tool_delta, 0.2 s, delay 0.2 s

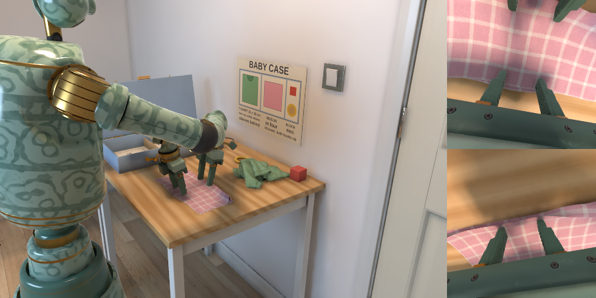R -66 565 1167, -17 98 -11, 57 1 -82, 51. L -152 567 1105, 17 98 12, 56 1 -83, 49. Base. Camera 592, 0 36 93, 100 0 0

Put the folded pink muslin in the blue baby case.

R498502508 L499502507 B500500500
